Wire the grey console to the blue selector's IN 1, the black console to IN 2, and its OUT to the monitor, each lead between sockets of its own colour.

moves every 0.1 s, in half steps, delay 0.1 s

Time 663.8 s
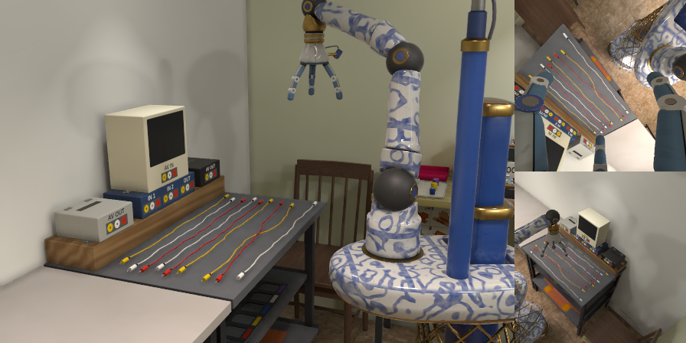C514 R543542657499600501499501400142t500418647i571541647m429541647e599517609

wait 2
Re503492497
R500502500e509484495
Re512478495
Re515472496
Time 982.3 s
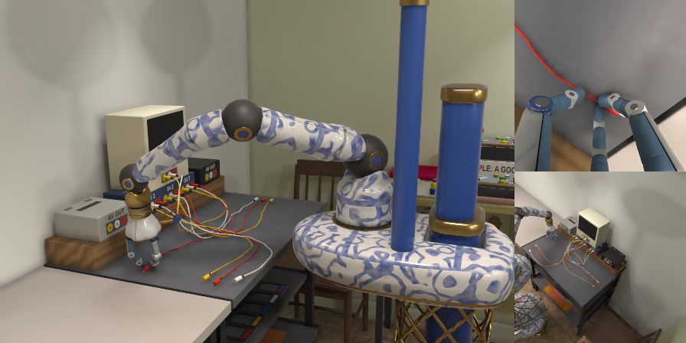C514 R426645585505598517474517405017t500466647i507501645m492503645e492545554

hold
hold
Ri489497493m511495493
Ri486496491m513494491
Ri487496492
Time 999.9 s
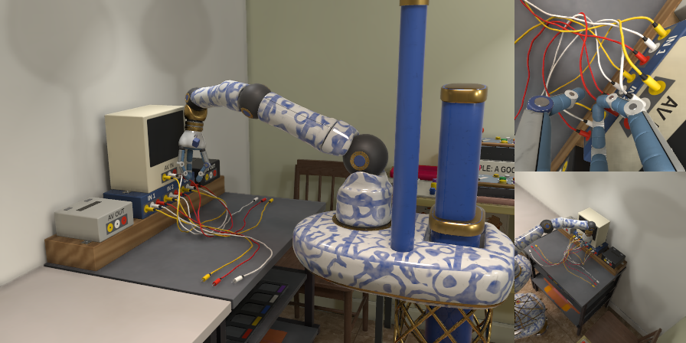C514 R444609674486598483405492530015t500466647i506499644m494500644e501542619

hold
hold
hold
hold
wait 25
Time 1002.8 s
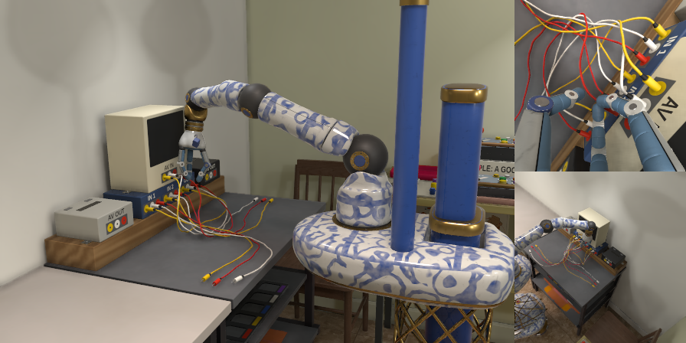C514 R444609674487598483405492530015t500466647i506499644m494500644e501542619

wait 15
R498502501501504509500
R495504503503508515500
R492502503
R489502502
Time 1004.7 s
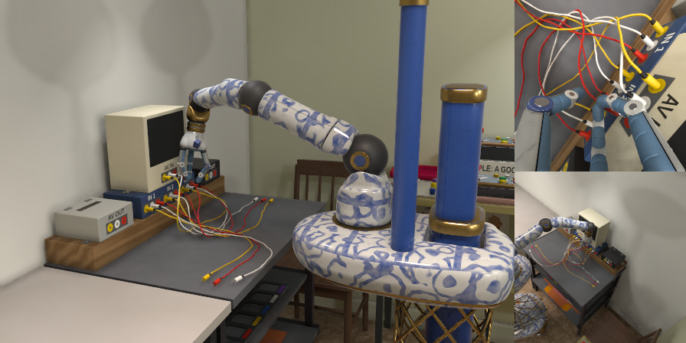C514 R443610674480597484407486533015t500466647i506499644m494500644e501539617

R491500504
R494498502
R496498501
R498500501
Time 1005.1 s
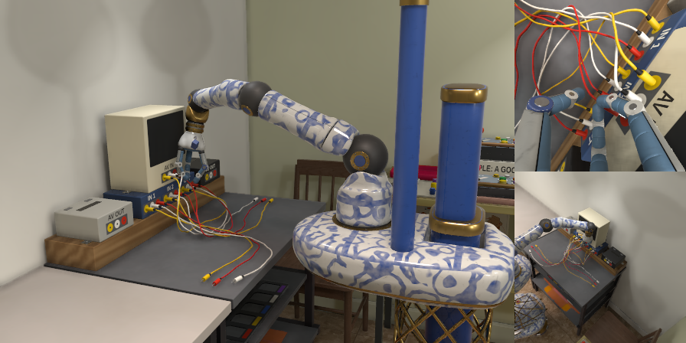C514 R442610675480597485407486533015t500466647i506499644m494500644e501541618

hold
hold
hold
hold
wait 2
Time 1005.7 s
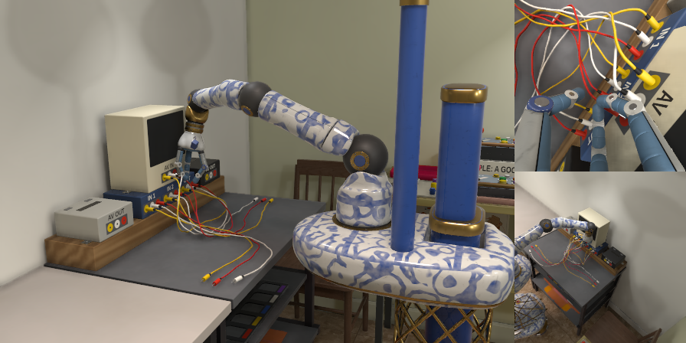C514 R441610675480597485407486533015t500466647i506499644m494500644e501541618

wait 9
R499494498504504499500e493496483
R499488496508510497500
R498484494508510497500
R498486497508508497500
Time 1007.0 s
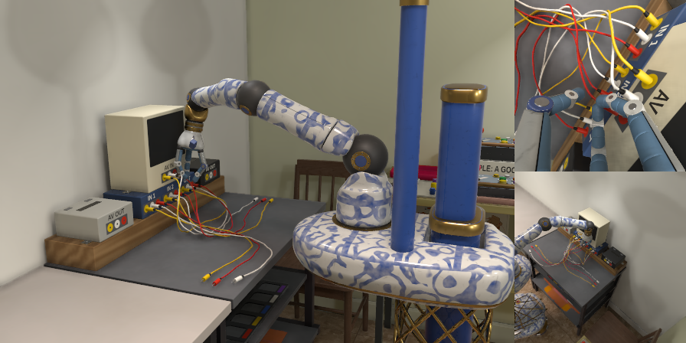C514 R441608674480598490408485537015t500466647i506498643m493499643e500539614

R497492499506506498500
hold
hold
hold
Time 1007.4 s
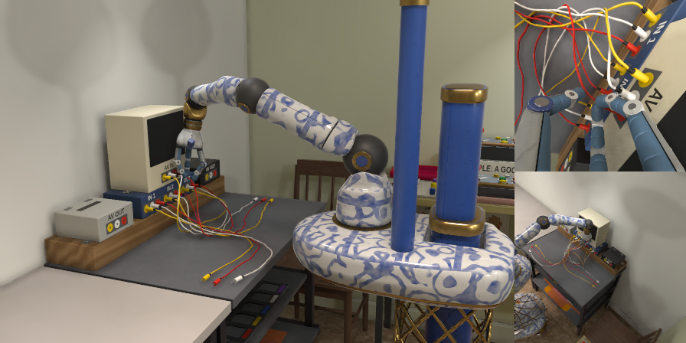C514 R441607674481598493409485539016t500466647i506497643m493499643e499538612

hold
hold
hold
R497492499506504501500
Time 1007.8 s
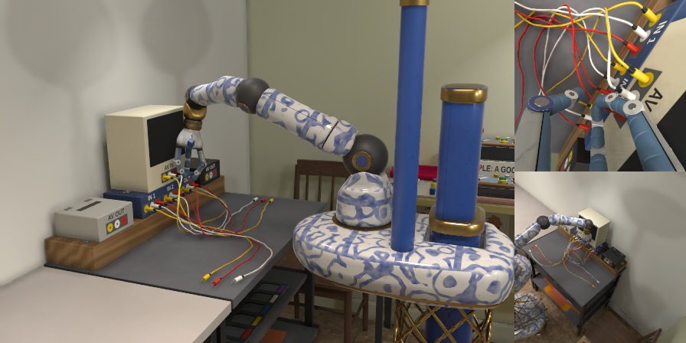C514 R441607674481598493409485539016t500466647i506497643m493499643e499538612

R494486499509510503500
R492486498514510513500
R487492502516508523500
R488496504517506527500
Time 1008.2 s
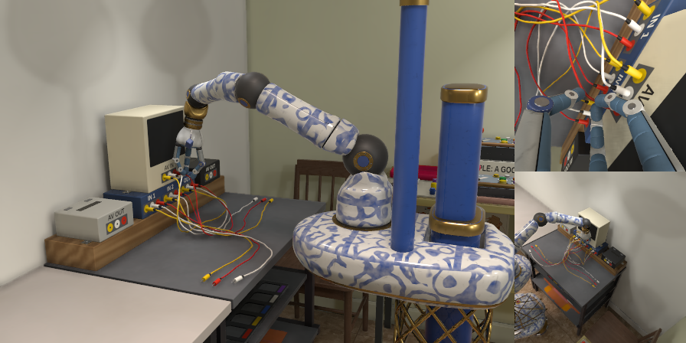C514 R439605674472596503414473543017t500466647i506496643m493497643e500531604

R486500505517504527500
R485502506515504529500
R483504507514504527500i489506497m511505496
R485504506509502516500i490509498m511507497
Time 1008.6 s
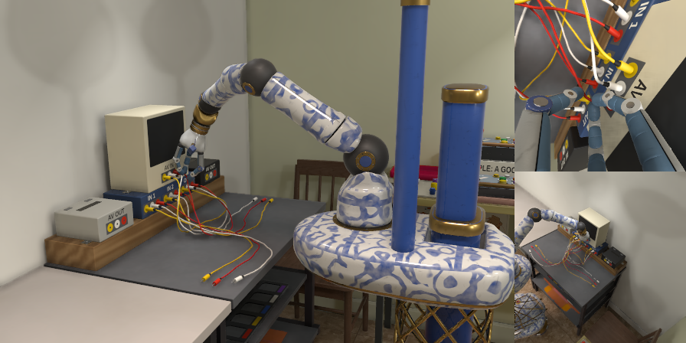C514 R438605675454588514423453542024t500463647i507490641m493492641e503523599

Ri490507498m512506496
R492502503499500498500
R497502499497498492500
R502500499493498486500e485522503
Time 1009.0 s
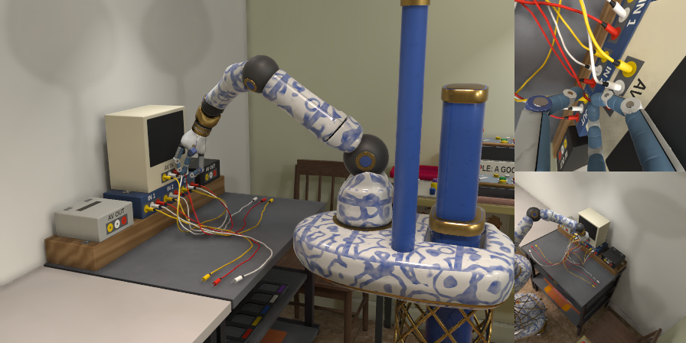C514 R438605675455588513422454542022t500464647i507491641m493493642e503523599

R503498498489498481500
R505496497489498476500
R508496497489498476500
R506500498493498486500
